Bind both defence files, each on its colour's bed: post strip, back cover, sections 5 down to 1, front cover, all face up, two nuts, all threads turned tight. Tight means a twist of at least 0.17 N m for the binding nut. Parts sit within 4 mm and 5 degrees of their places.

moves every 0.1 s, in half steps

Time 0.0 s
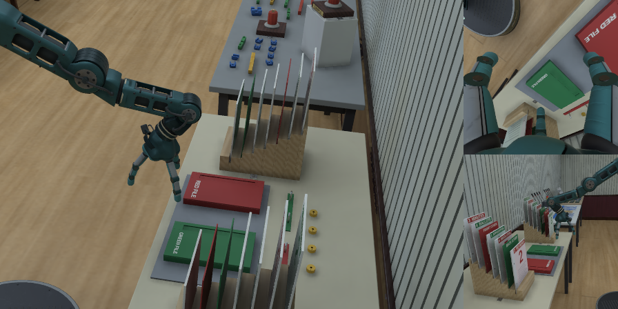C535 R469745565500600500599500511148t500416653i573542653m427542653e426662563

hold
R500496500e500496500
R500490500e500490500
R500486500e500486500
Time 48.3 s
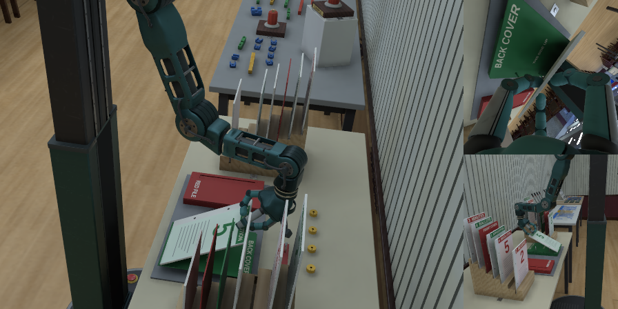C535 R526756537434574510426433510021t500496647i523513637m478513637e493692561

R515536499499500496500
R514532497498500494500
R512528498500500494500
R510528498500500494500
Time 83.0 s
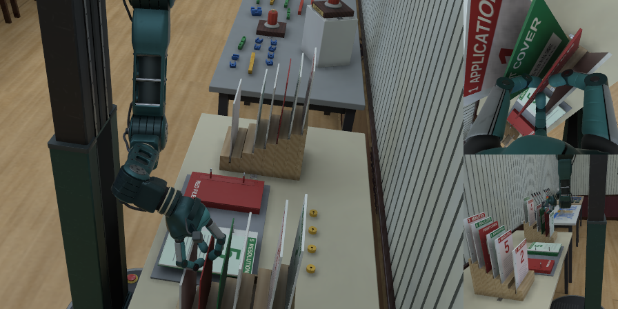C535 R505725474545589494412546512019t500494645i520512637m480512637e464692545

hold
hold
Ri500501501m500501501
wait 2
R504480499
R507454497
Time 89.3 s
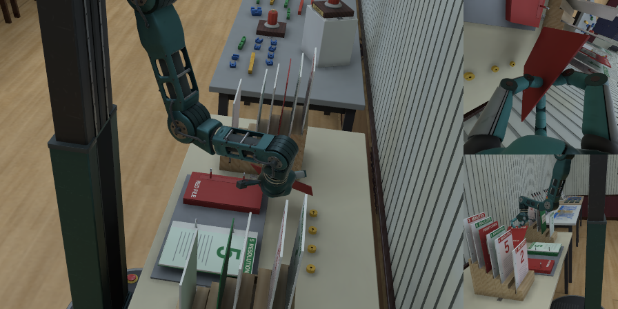C535 R550736565516554582525417550020t500496646i522513638m478512638e489693560

R485494529506420489500
R484494536507420491500
R484494542507420491500
R482494549507420491500
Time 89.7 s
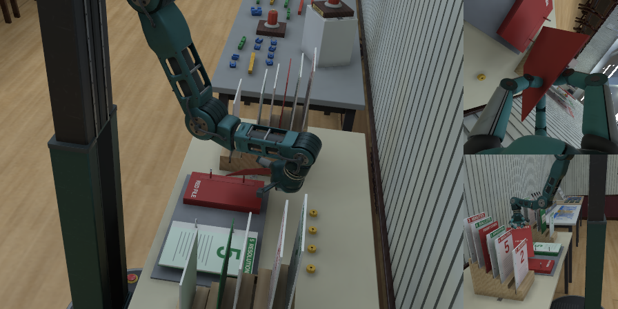C535 R546734572471551581489414550020t500495646i522513638m478512638e500688560

R480496555507422491500
R477498562507422491500
R475500569505422492500
R469504576503422490500
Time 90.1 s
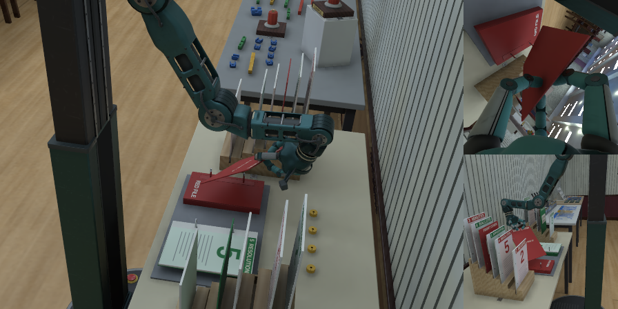C535 R540734584433551555459414530020t500495646i522513638m478512638e506686568

R463508578498424490500
R459522571492434490500
R462538557489448489500
R476546533493470492500
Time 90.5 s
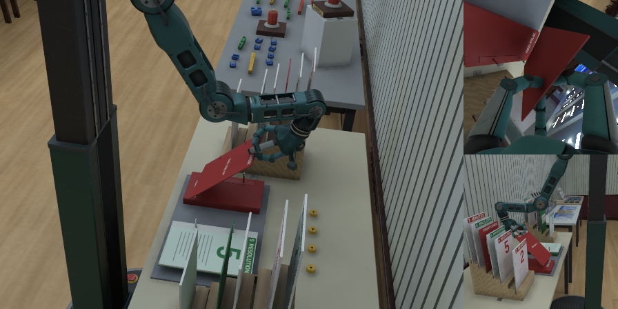C535 R532739597420558515443418510020t500495646i522513638m478512638e503688581

R491544510
R499528498500500500500
hold
hold
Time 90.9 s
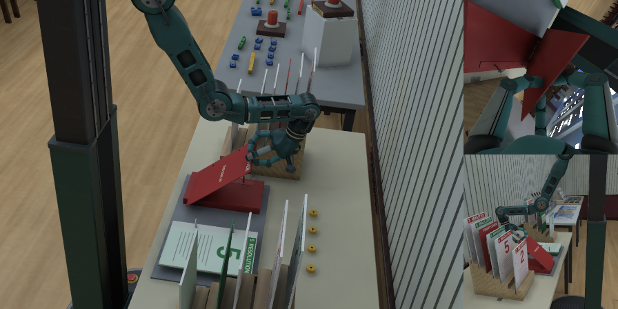C535 R531745598420559511442419508020t500496646i522513638m478512638e502688582

hold
R498500501
hold
R500502500
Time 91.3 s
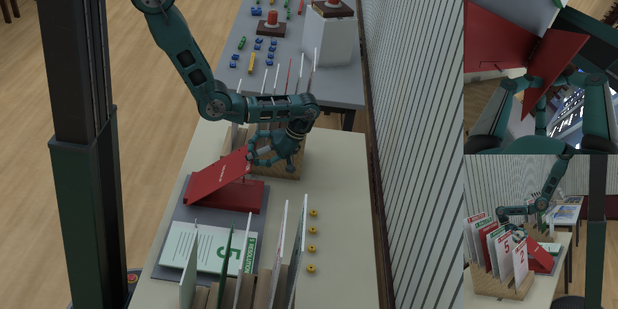C535 R531745599420559511442419508020t500496646i522513638m478512638e502689582

hold
hold
hold
R501504502500498504500
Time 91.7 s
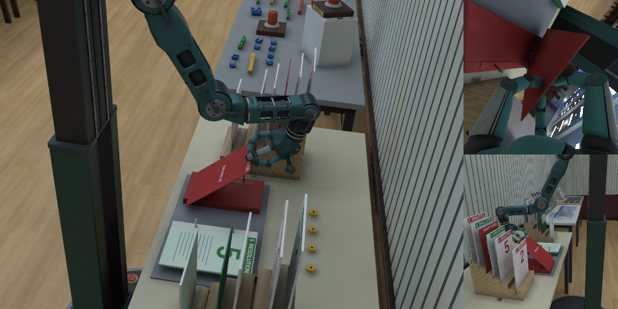C535 R531745599420559511442419508020t500496646i522513638m478512638e502688582

R503510501501498508500
R504512500502498510500
R504512500501498508500
R503514501500498500500
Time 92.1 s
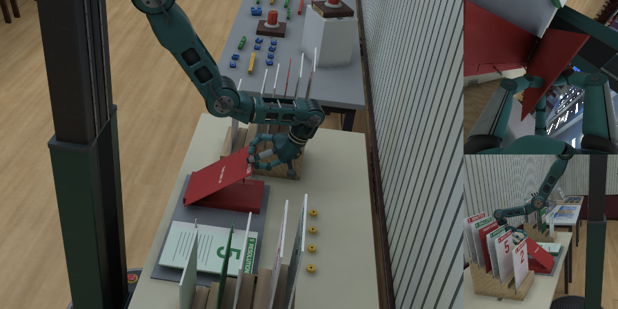C535 R531748599416554510447416507020t500496646i522513638m478512638e507686583

R504516500498498490500
R502514499497500482500
R502508499498500479500
R502506499498500479500
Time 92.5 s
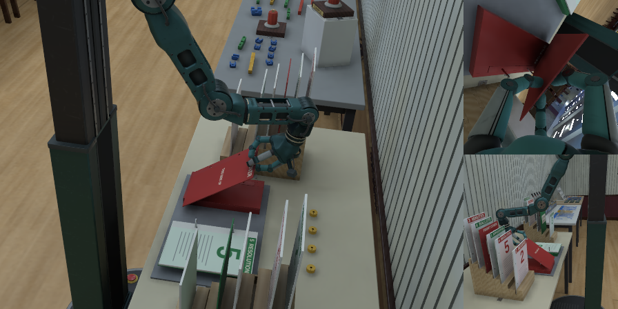C535 R532751599424564509437423507019t500496646i522512638m479512638e502688583

R504508499498500477500
R508516499498500479500
R510524498498500484500
R512526498498500490500
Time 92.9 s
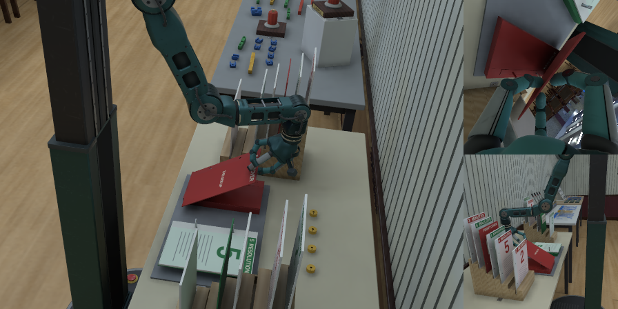C535 R534755598433574507427432509019t500496646i522512638m479512638e496691582

R512524498500500494500
R512522498
R510522498500500496500
R508526499
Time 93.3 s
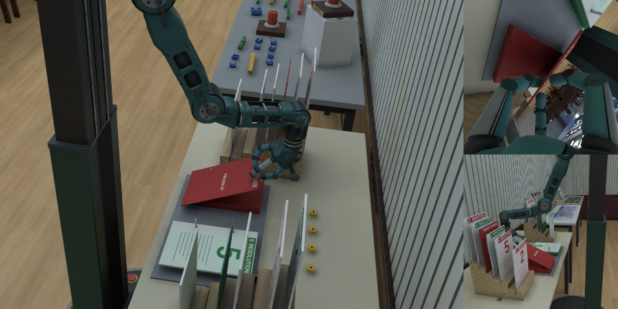C535 R537760598435576508425435508019t500496647i521512638m479512638e497691582

R506532500
R506534500500500496500
R508534499
R506534498500500496500
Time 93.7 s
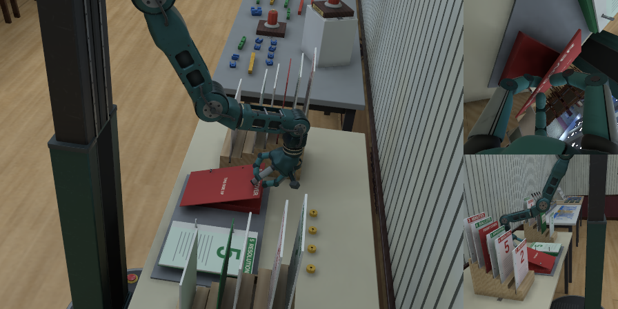C535 R538767598436577508424436508019t500495647i521512638m479512638e500690582

R506534500500500496500
R506530500500500496500
R506526500500500496500
R506524498499500496500
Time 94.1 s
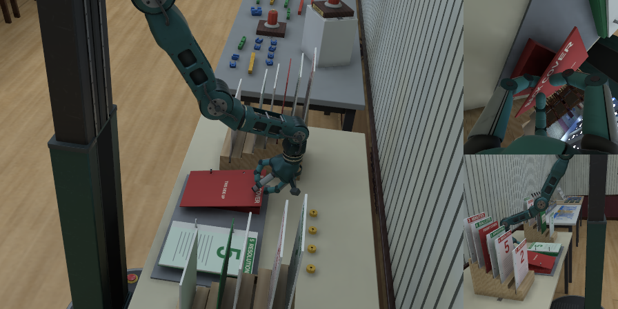C535 R539773598438578508422438508019t500495647i521512637m479512637e503688583

R502524499499502496500
R503524501499502496500
R502524499500500496500
R500514500
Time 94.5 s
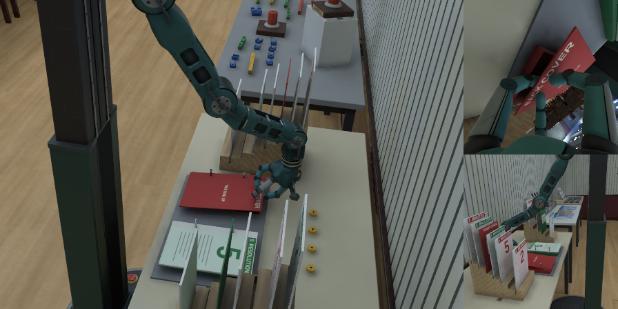C535 R540778598440580508421439509020t500494647i521512637m479512637e505687584

hold
R500500500
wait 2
Rt500504497
Rt500501499
Rt500499500m499500500
Rt500499500i501501500m499501500
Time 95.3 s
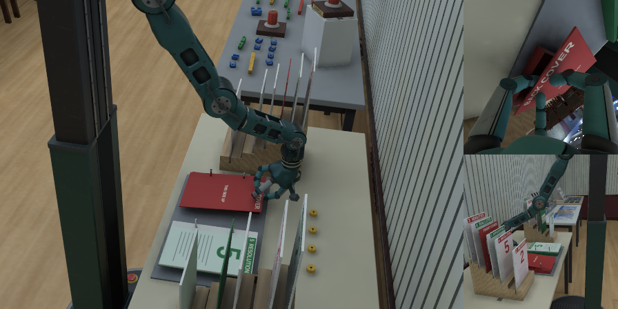C535 R540778598440580508421440509020t500493648i521512637m479512637e505687583

Rt500498500i503501500m497501500
Rt500498500i504502500m497502500
Rt500492496i506503500m495503500
Rt500483492i507504503m493504502
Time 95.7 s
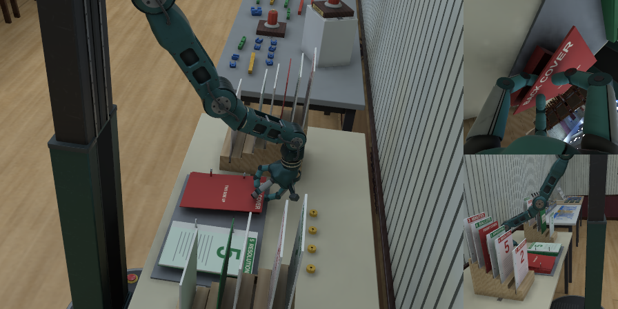C535 R540778598440580508421440509030t500488646i525515637m475515638e505687583

Rt500480490i505503501m496503500
Rt500483487i501501499m499501499
Rt500491488i498499498m502499498
Rt500499493i496498498m503498499
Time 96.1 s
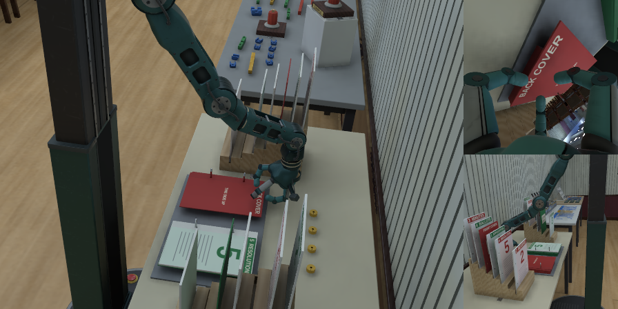C535 R540778598440580508421440509046t500469631i527516637m473516637e505687583

Rt500506502i496498499m504498499
Rt500507506i496498500m504497500
Rt500506505i496498500m504497500
R504500500499500498500i496497500m504498500
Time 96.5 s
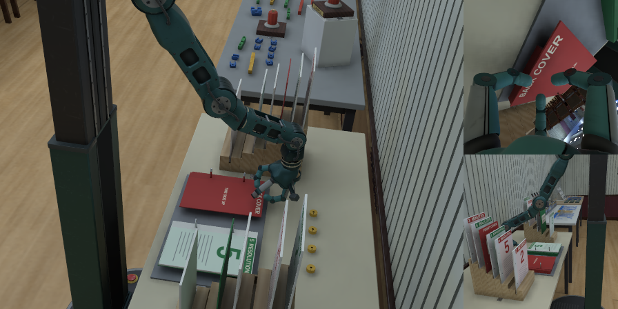C535 R540778598440580508421440509035t500476636i523513637m477513637e505687583

R518500497498500494500m503498500
R530492495498500490500
R536476495499500485500
R532458501498500484500
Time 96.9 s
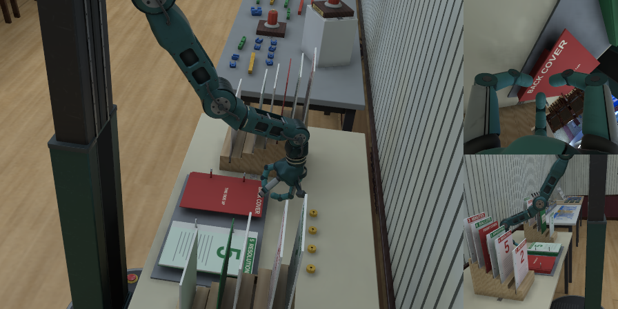C535 R546775597447585507416447509030t500477636i520512636m480512637e505687583

R523438509495500482500
R515420516493500481500
R507402525491502478500
R502390533492502473500
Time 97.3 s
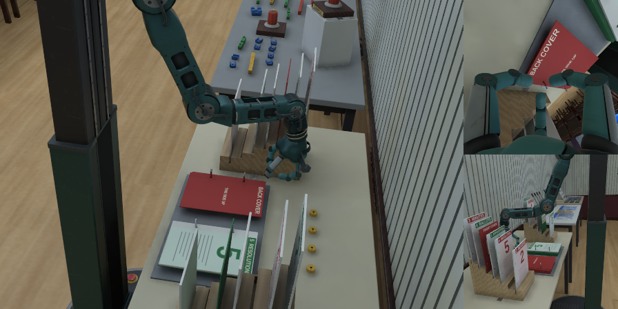C535 R550758601462592503409461512030t500477636i520512636m480512637e494692583

R494384541491502471500
R488382547492502469500
R486382553492502469500
R481386557494502468500
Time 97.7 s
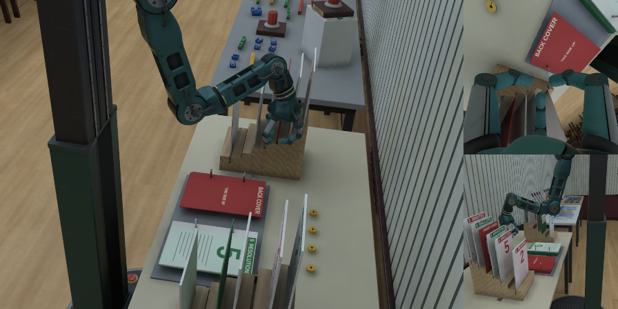C535 R548733610485599498402485515030t500477636i520512636m480512637e485695585

R479390562494502468500
R474394568495502465500
R474398578495502465500
R476406588497500465500
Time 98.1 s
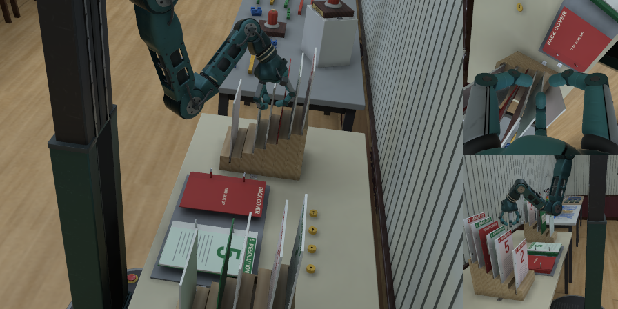C535 R544711625510599495402511517030t500477636i520512636m480512637e482694591

R480420600497498465500
R484436609498498467500
R487456618499498468500
R492480619499496470500
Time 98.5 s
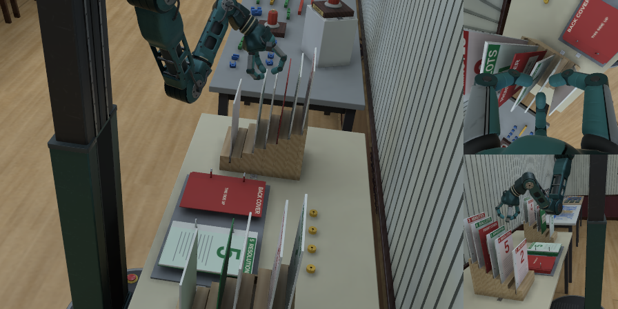C535 R541699648534594494408535515030t500477636i520512636m480512637e481690605

R495512609499494475500
R497536587499494481500
R497548548500496489500
R499546515
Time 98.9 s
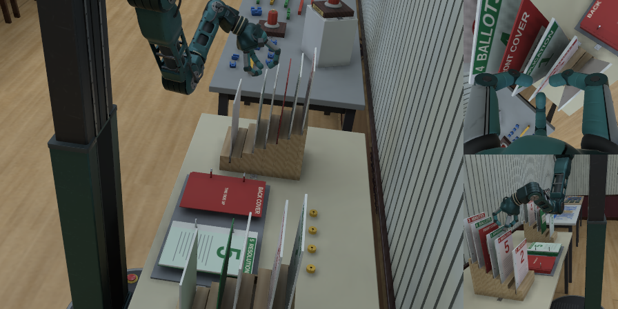C535 R541706663546589494412546512030t500477636i520512636m480512637e478688612

R499528498
hold
hold
hold
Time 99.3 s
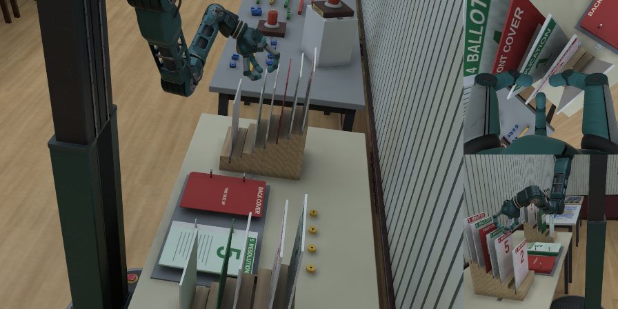C535 R540708663545589494412546512030t500477636i520512636m480512637e477689611

hold
hold
R502500499
R502498499
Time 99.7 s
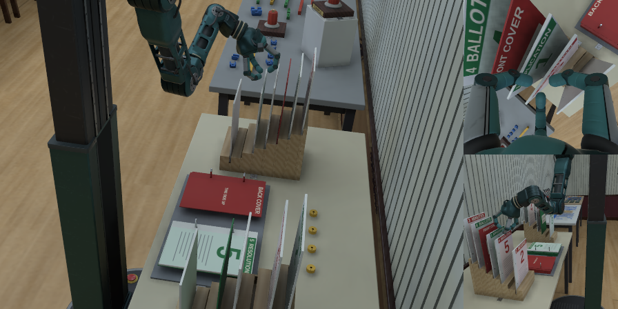C535 R541708663545589494412546512030t500477636i520512636m480512637e477689611

hold
hold
hold
Rt500509504
hold
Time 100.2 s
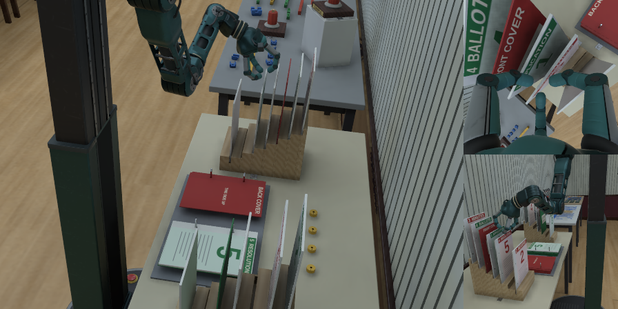C535 R541708663545589494412546512028t500480639i520512636m480512637e477689611

Rt500507504
Rt500502503
Rt500499503
hold
Rt500499502
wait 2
R502518499
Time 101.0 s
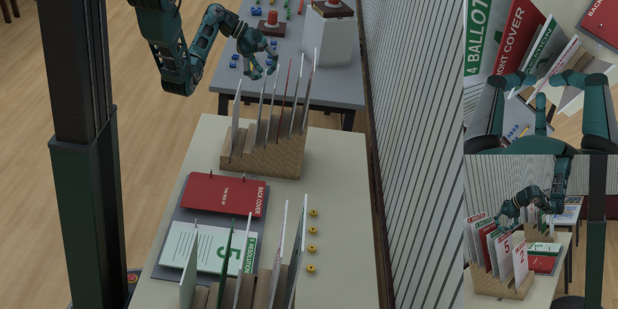C535 R541708663545589494412546512026t500483644i520512636m480512637e477689611

R502534499
R499544498
R497542499
R498532501
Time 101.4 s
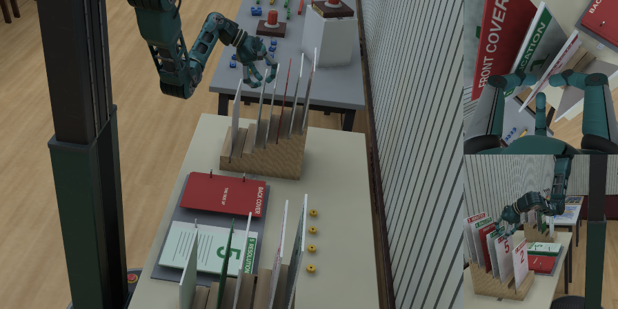C535 R541716663545589494412546512026t500483644i520512636m480512637e477690609

R500520500
R500510500
hold
hold
Rt500511500
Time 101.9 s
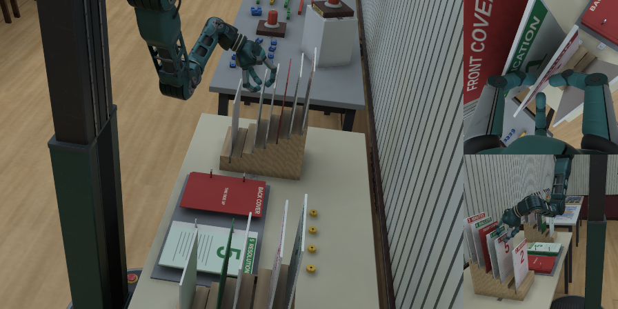C535 R541719663545589494412546512026t500483644i520512636m480512637e476690608

Rt500515498
Rt500516498
Rt500517494
Rt500521488
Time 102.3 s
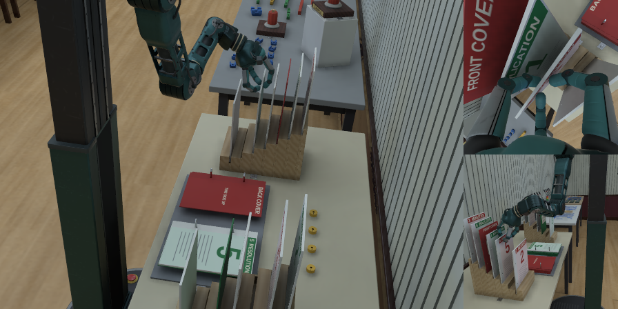C535 R541719663545589494412546512019t500494646i521512636m479512637e476690608

hold
Rm502499499
hold
Ri498499499
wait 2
R504478499
R506452498
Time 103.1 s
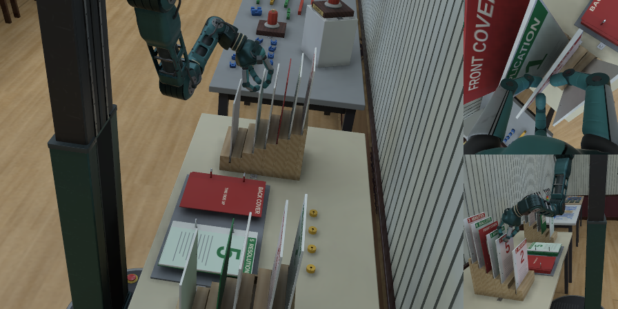C535 R541717663545589494412545512020t500496647i522513636m478513637e476690608

R510428498
R510416492
R505410468
R496414439
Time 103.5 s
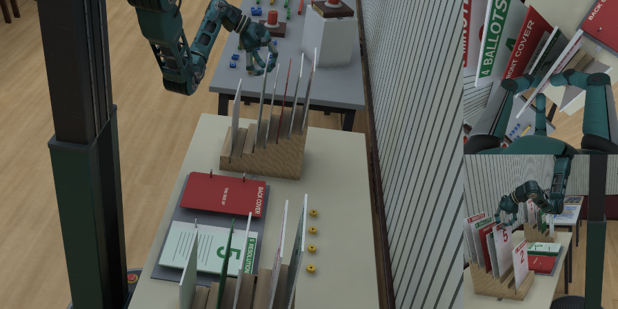C535 R543701660545589495412546512020t500496647i522513636m478513637e479688611

R489440404
R486466379
R481488366
R480498364499502498500
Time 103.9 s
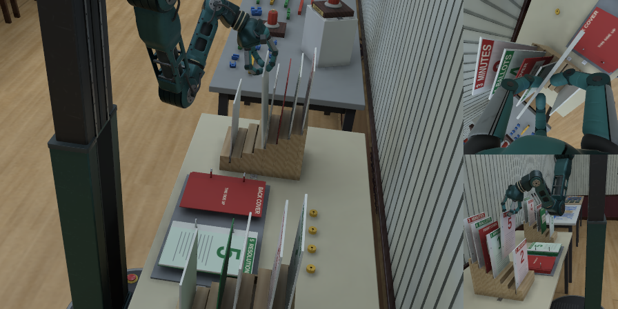C535 R540692637545589495412545512020t500496647i522513636m478513637e476693599

R484504367498502501500
R493510374497500508500
R514528396501498530500
R537546422505496552500
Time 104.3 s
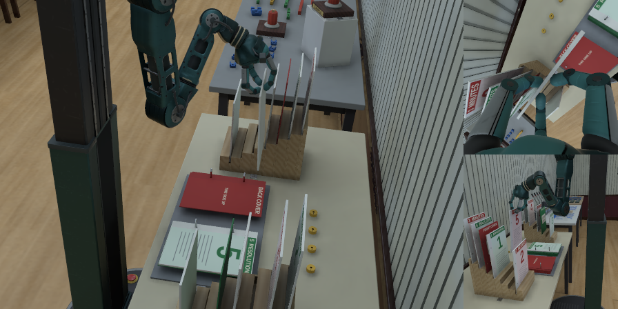C535 R538695611537593495408537511020t500496647i522513636m478513637e471697583

R548556445512490564500
R548558458516486571500
R540560464521484573500
R530562467524484574500
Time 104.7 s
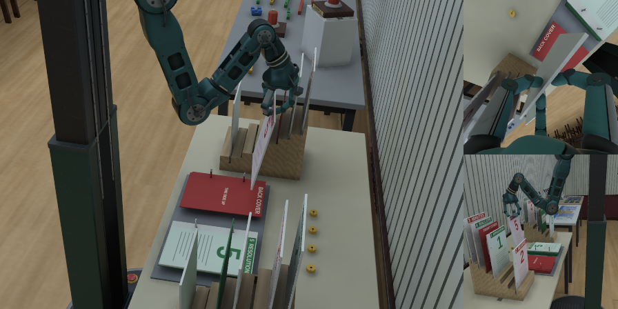C535 R546708602488599507401487504020t500496647i522513637m478513637e490693583

R513568473523488572500
R498572484519492572500
R470582494508498572500
R447590501494504569500
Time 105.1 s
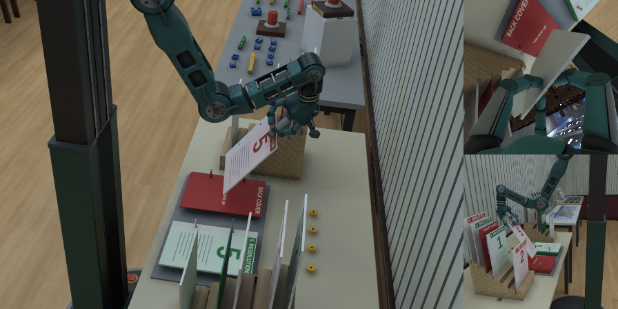C535 R544723598438577517421438493021t500496647i523513637m477513638e504688580

R433590504481508557500
R435584503474508540500
R454572503482506520500
R480556499491502505500
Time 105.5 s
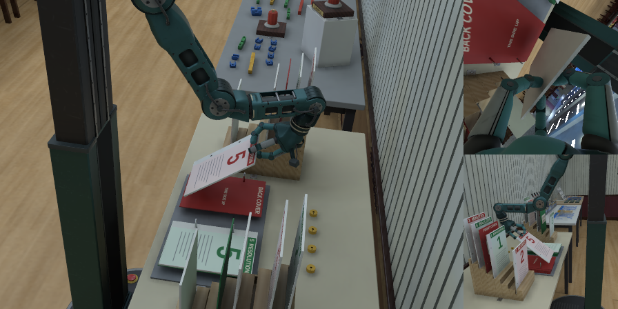C535 R531740599418556511445417507021t500496647i523513637m477513638e504687582

R497532499
R502512499500500500500
hold
R500498500
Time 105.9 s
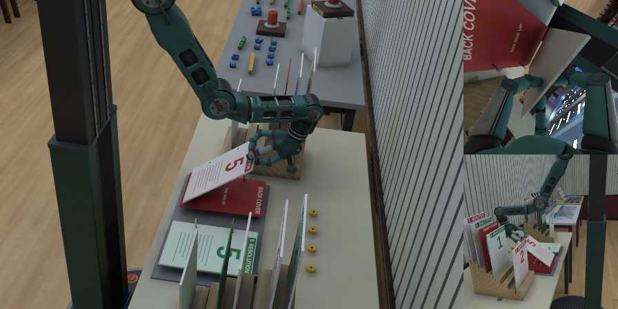C535 R531744599418556511445417508021t500496647i523513637m477513638e504687582

hold
hold
R500508500
R503518501502502499500
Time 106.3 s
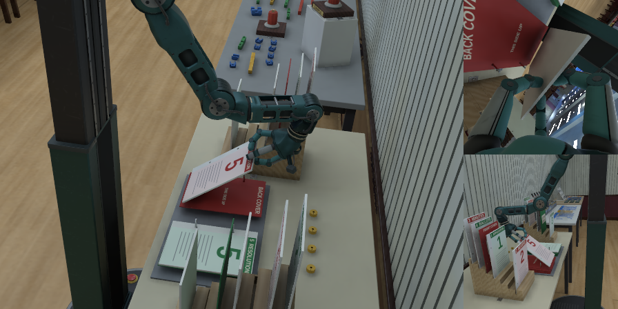C535 R531745599418556511444417508021t500496647i523513637m477513638e504687582

R504522500502502495500
R504520500499502487500
R504518499497500482500
R506516498496500478500
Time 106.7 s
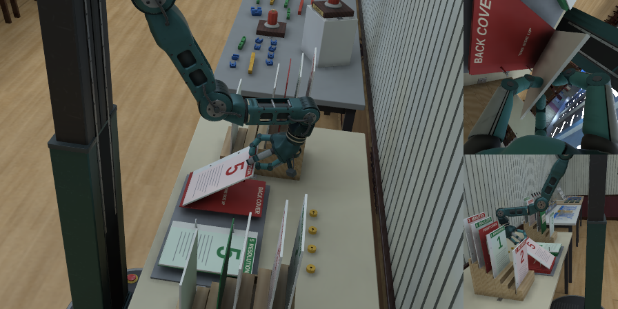C535 R532749599423562512438422508021t500496647i523513637m477513638e501689582

R507518497497500475500
R508520499498500477500
R510526498498500484500
R513534499499500492500
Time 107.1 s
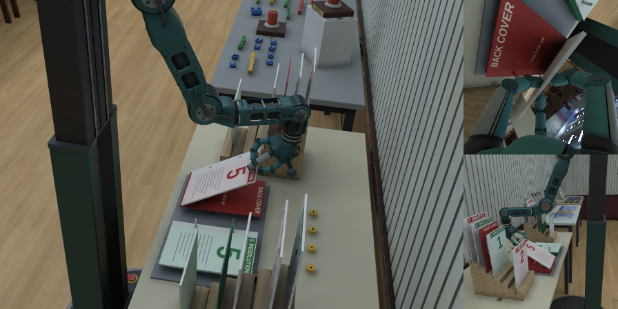C535 R534754598433574510427433510021t500496647i523513636m477513637e496691581

R513536499498500494500
R515532499
R514530497498500494500
R512528498500502494500
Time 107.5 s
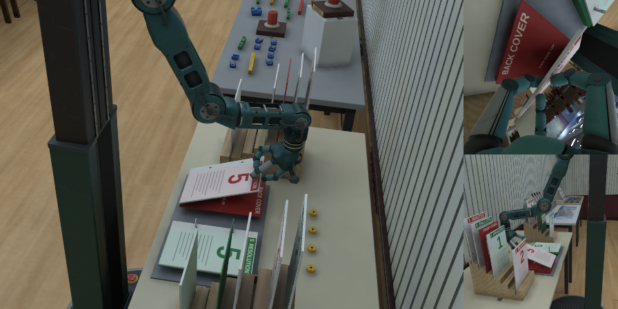C535 R537761598435576510425435510021t500496647i523513636m477513636e498690582

R506528500
R504528500
R502528499499500496500
R504528499
